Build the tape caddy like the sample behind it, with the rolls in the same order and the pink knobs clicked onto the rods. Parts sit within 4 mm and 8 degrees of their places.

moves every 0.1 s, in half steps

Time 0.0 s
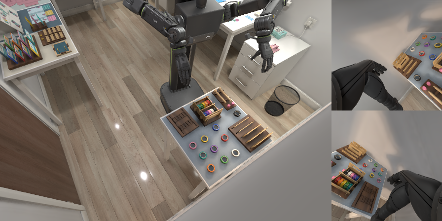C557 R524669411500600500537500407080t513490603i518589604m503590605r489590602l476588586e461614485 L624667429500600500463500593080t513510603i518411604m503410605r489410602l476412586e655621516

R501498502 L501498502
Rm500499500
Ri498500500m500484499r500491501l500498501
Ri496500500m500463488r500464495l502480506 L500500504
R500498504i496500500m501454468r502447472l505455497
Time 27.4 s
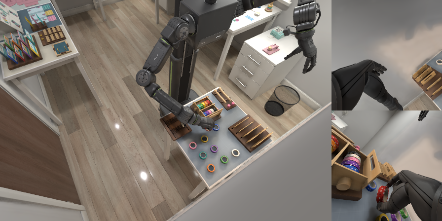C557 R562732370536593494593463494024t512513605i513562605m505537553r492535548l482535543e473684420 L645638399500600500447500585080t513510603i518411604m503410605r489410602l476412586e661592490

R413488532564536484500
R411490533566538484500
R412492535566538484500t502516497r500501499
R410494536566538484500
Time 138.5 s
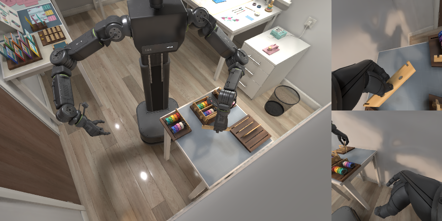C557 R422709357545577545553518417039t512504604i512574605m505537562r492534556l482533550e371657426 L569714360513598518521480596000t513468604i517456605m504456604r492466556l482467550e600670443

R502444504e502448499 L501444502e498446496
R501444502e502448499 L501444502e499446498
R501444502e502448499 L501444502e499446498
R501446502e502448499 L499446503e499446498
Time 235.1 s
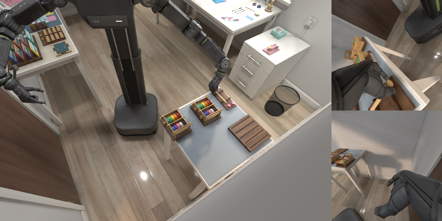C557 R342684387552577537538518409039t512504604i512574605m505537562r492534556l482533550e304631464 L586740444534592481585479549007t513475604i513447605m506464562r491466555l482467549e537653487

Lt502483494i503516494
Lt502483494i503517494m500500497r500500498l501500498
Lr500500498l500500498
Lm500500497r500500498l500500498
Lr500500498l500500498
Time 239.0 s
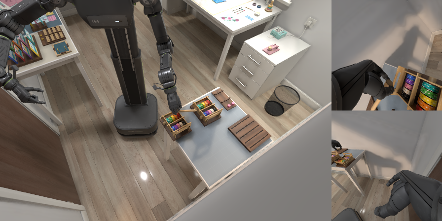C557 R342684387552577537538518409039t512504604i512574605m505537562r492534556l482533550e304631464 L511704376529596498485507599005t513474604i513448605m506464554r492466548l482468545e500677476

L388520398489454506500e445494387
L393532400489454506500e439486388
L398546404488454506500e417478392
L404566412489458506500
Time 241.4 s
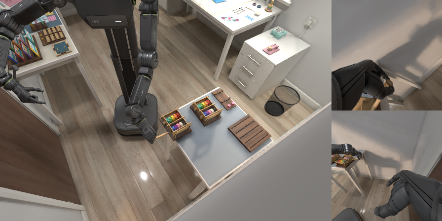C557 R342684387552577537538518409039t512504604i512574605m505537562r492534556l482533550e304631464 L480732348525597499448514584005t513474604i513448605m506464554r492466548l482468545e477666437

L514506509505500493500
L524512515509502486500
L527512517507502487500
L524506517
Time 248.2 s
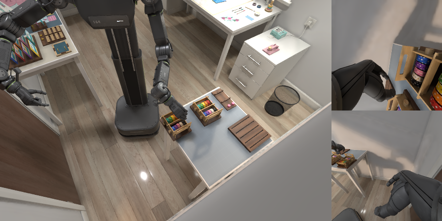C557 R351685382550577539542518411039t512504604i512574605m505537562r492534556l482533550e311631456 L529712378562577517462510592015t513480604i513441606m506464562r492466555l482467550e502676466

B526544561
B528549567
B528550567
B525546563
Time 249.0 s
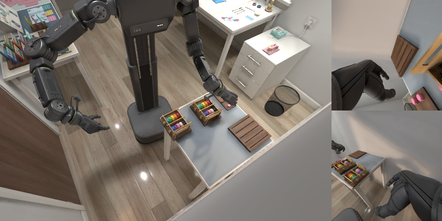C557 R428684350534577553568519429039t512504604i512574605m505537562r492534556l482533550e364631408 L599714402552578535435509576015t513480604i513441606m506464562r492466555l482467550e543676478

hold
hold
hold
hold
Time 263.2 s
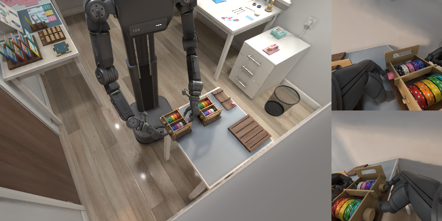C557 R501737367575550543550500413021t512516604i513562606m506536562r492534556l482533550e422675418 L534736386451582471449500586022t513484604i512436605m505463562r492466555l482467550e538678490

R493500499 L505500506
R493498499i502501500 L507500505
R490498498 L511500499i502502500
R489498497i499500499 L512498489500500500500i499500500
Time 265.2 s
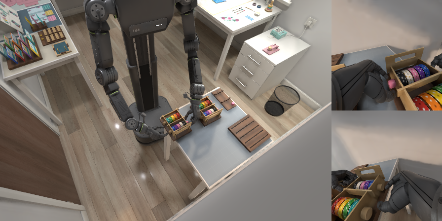C557 R499737366574550545552500414021t512516604i513563605m506536562r492534556l482533550e422674416 L535737381451582470449500586021t513484604i512438605m505463562r492466555l482467550e540678485

L514500513
L506500520500502500500
L495498525500504500500
L488498529500506500500
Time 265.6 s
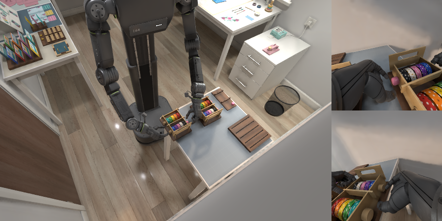C557 R500737366574550545552500414021t512516604i513563605m506536562r492534556l482533550e423674416 L537737383451582471449500586021t513484604i512438605m505463562r492466555l482467550e541677487

L485498528
L488498520500504500500
hold
L495498503
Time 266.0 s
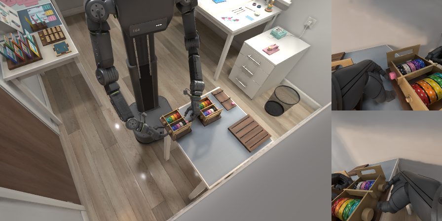C557 R500737366574550545552500414021t512516604i513563605m506536562r492534556l482533550e423674416 L535737387450582472451500587021t513484604i512438605m505463562r492466555l482467550e542677490

R501500502
R502500504 L495500498
R505498504 L495498498
R505498506 L492498497
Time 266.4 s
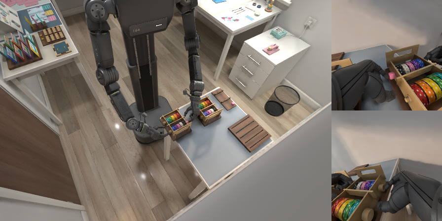C557 R501737366574550545552500414021t512516604i513563605m506536562r492534556l482533550e423674416 L534737387450582472451500587021t513484604i512438605m505463562r492466555l482467550e541677490

R508498507 L491498496
R509498509 L489498497
R510498511 L488500495i501500500
R510500511
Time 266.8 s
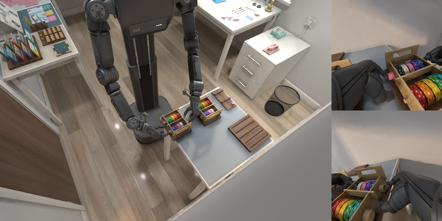C557 R501737366575550544551500414021t512516604i512562605m506536562r492534556l482533550e423674417 L534737386450582472451500587021t513484604i511437605m505463562r492466555l482467550e540677490

Li502500500
hold
Ri502501501 L489498497498502501500
Li502501501
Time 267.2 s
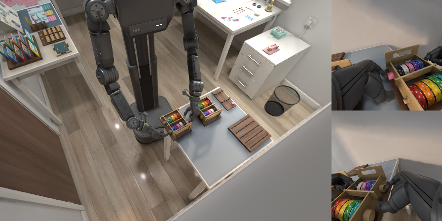C557 R501737366575550544550500414021t512516604i512562605m506536562r492534556l482533550e423674417 L534737386451582472450500587022t513484604i511436605m505463562r492466555l482467550e540677490

Li503502501
hold
R512500510i502501501 L487500496
R515500512 L484500495i503503500
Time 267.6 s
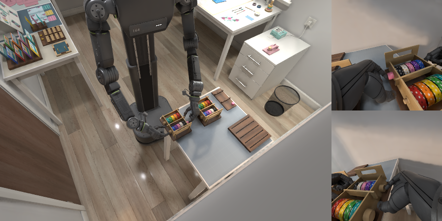C557 R501737366575550544550500414021t512516604i512562605m506536562r492534556l482533550e423674417 L534737386451582471450500587022t513484604i511436605m505463562r492466555l482467550e539678490

R518500513 L483500493i504503500
R519500515i503502501 L480498492
R520500517 L477498491i504504500
R523500517 L477498491
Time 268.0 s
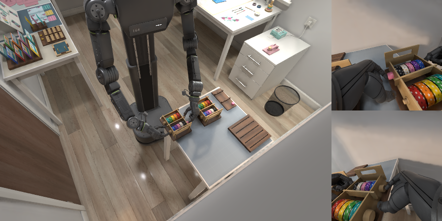C557 R501737366575550543550500413021t512516604i512562605m506536562r492534556l482533550e423675418 L533737386452583471449500586022t513484604i511436605m505463562r492466555l482467550e538678490

hold
L477500491i505505501
hold
Ri504503502
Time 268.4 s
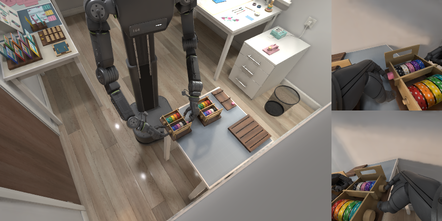C557 R501737366575550542549500413021t512516604i512561605m506536562r492534556l482533550e422675418 L533737386452583471449500586022t513484604i511436605m505463562r492466555l482467550e538678490

R517500516 L481498494i505506500
R513500511i504504502 L487498498
R506500508i505504501 L494500501i506506500
R502500504 L500500504
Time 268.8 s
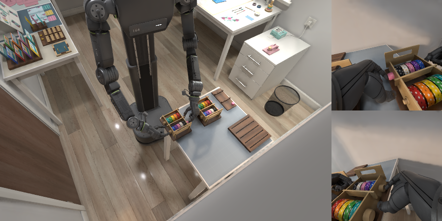C557 R501737366575550543550500413021t512516604i513563606m506536562r492534556l482533550e422675418 L534737386451583471449500586021t513484604i512438605m505463562r492466555l482467550e539678490

R497498499i504503501 L504500507
R495498498 L505498506
R492498497 L507498501i503502500
R489498497i500501500 L509498491500500500500i502501500
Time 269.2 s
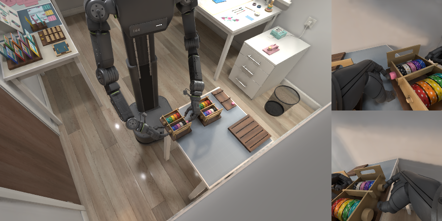C557 R500737366575550544551500414022t512516604i516565607m506536562r492534556l482533550e423674417 L535737387450582471451500587019t513484604i517441605m505463562r492466555l482467550e541677490

Ri499499499 L512500480500496500500i500499500
Ri497498499 L513500473500494500500i497497500
Ri497498499 L505500475i496496500
L496498480
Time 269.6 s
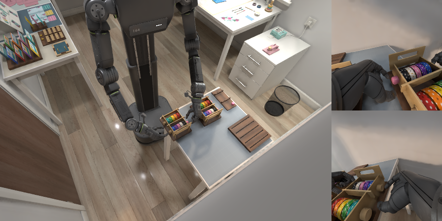C557 R499737365574550545552500414022t512516604i514564605m506536562r492534556l482533550e422674416 L537737382451582470449500586020t513484604i515439606m505463562r492466555l482467550e541677486

Ri499499500 L489498488i498499500
L485498492
L487498496i499500500
hold
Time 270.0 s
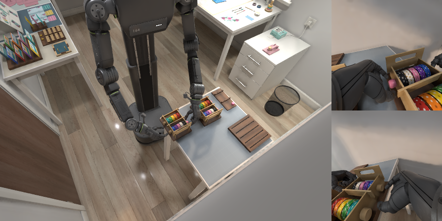C557 R499737365574550545552500414021t512516604i513563605m506536562r492534556l482533550e422674416 L535737380451582470448500586021t513484604i513437606m505463562r492466555l482467550e539678485

hold
hold
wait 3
L496500500t500497500i500505500
L495500498t499491500i500510500
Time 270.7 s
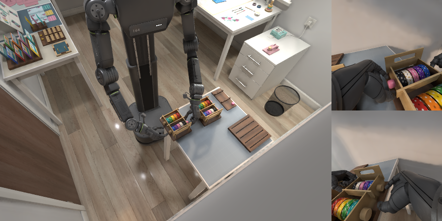C557 R499737365574550545552500414021t512516604i513563605m506536562r492534556l482533550e422674416 L535737380451582470448500586020t513484604i513438606m505463562r492466555l482467550e539678484

L494500497t500498500i500503499
Lt500493499i501507498m500500499r500500499l500500499
L498498501t500498500i500504500m500501500r500501500l501500500
Lt500497501i500502501
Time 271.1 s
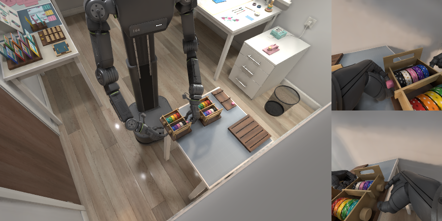C557 R499737365574550545552500414021t512516604i513563605m506536562r492534556l482533550e422674416 L534737380451582470448500586009t513477604i513446605m505463562r492466555l482467549e538678484

L499498503t500501500i500499500r500500501l500500501
Lt501494498i501505498m500500499r500499499l500500499
L502500504t501489496i501510496m500500497r500500497l500500498
L505498504t501487496i501511496
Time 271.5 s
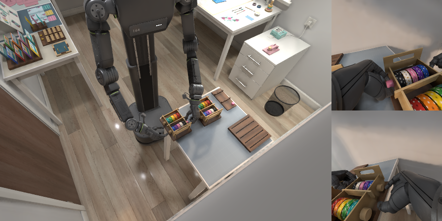C557 R499737365574550545552500414021t512516604i513563605m506536562r492534556l482533550e422674416 L534737380451582470448500586007t513475604i513447604m505464561r492466554l482467549e538678484

L505498506t501488497i502512496m500500497r500500498l501500498
L505498506m500500497r500500498l501500498
Lt501488497r500500498
Lm500500497r500500498l500500498
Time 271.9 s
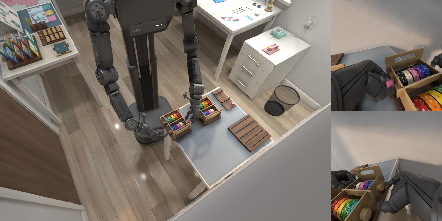C557 R499737365574550545552500414021t512516604i513563605m506536562r492534556l482533550e422674416 L535737380451582470448500586006t513475604i514448604m505464557r492467551l483467546e539678485

hold
Lt501487496m500500497r500500498l500500498
hold
hold
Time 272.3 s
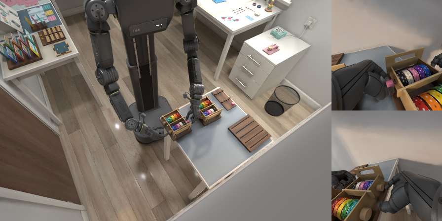C557 R499737365574550545552500414021t512516604i513563605m506536562r492534556l482533550e422674416 L535737381451582470448500586006t512475604i514448604m505464554r492467549l482467544e539678485

Lt502487496m500499499r500499499l500499499
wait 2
L502500504498496501500
L505500506498494501500r499499499l500499499
L506500508499492503500
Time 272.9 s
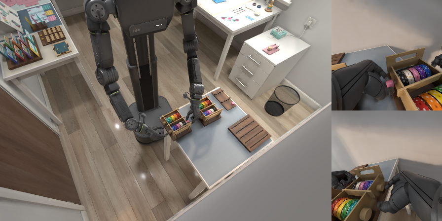C557 R499737365574550545552500414021t512516604i513563605m506536562r492534556l482533550e422674416 L535737381451582469447500585007t512475604i514448604m505463553r492466548l482466543e539678485

L508500507499492503500
hold
Lt503487496r500499499
hold
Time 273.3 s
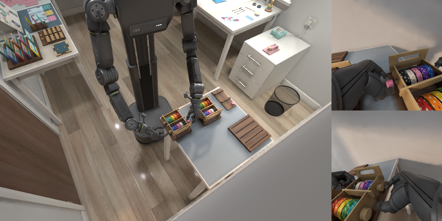C557 R499737365574550545552500414021t512516604i513563605m506536562r492534556l482533550e422674416 L536737381451581467444500583007t512475604i514448604m505463553r491465547l482465543e538678486

hold
hold
hold
hold
R505498504 L498498501501504497500
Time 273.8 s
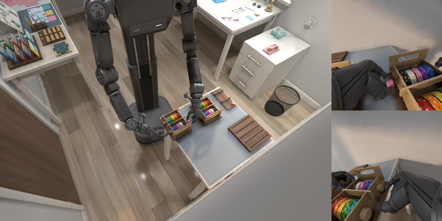C557 R499737365574550545552500414021t512516604i513563605m506536562r492534556l482533550e422674416 L536737381451581467444500583007t513475604i514448604m505463553r491464547l482465542e538678486

R508498507 L497498499501508497500
R511498508 L495498498
R508500507 L495498498
L493498499
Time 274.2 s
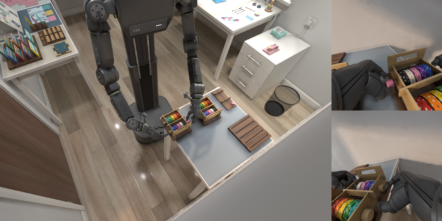C557 R501737366574550545552500414021t512516604i513563605m506536562r492534556l482533550e423674417 L536737381451582469447500585007t513475604i514448604m505463553r491464547l482465542e539678485

R502498504 L493498499
L492500497
R499498503 L492500497
L491498496
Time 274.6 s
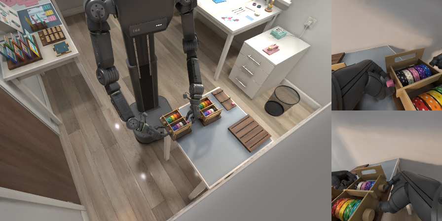C557 R501737366574550545552500414021t512516604i513563605m506536562r492534556l482533550e423674417 L535737380451582469447500585007t513475604i514448604m505463553r491464547l482465542e538678485

L492498497
L495498498
hold
hold
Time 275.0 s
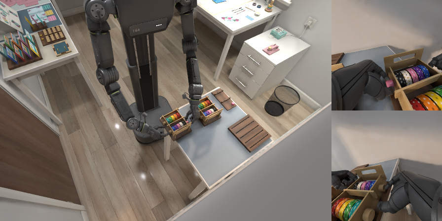C557 R501737366574550545551500414021t512516604i513563605m506536562r492534556l482533550e423674417 L534737380451582469447500585007t513475604i514448604m505463553r491464547l482465542e537678484

hold
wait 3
Lt501494498i500506498
L498498501499502503500t501500500i500501500
Lt500501500i500499500
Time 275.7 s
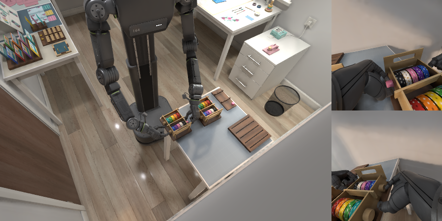C557 R501737366574550545551500414021t512516604i513563605m506536562r492534556l482533550e423674417 L534737380450581469447500585008t513476604i513447605m505463553r491464547l482465542e538678484

Lt500501500i500498500
L505500504t500501500i500498500
L509498509
L517498511499500498500
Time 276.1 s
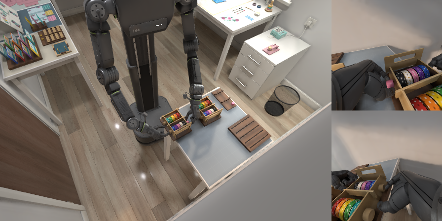C557 R501737366574550545552500414021t512516604i513563605m506536562r492534556l482533550e423674417 L535737380450581470448500585011t513477604i513445605m505463553r491464547l482465542e539678484

L520496517501500497500t500502500i500499500m500501504r500502502l500501501
L512498523501502497500i500498500m500500505r500502505l500502504
R498498501 L499498528501504497500i499497501m500500505r500501504l500501503
R496498500 L488498529500506500500t500501501m500500505r500499504l501501505
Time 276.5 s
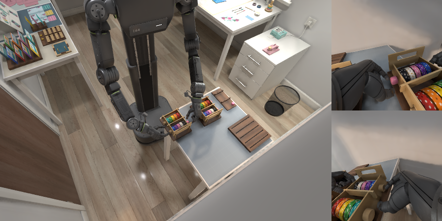C557 R501737366574550545552500414021t512516604i513563605m506536562r492534556l482533550e423674417 L536737384451582470449500586013t512479604i513442605m505463558r491466551l482467546e541677487

R495498498 L485498528500506500500m500500504r500500504
R495498498 L488498520t500501500l501500503
L492498511m500500502
Lr500500501l500500501
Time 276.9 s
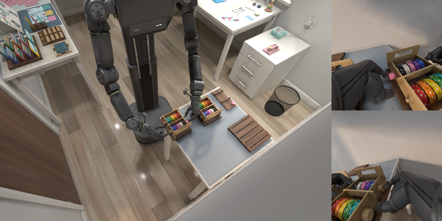C557 R500737366574550545552500414021t512516604i513563605m506536562r492534556l482533550e423674416 L535736387450582472451500587015t512480604i512441606m506464562r492466555l482467549e541677490

hold
L499500503
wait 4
R499500503 Lt500504500i500496500
hold
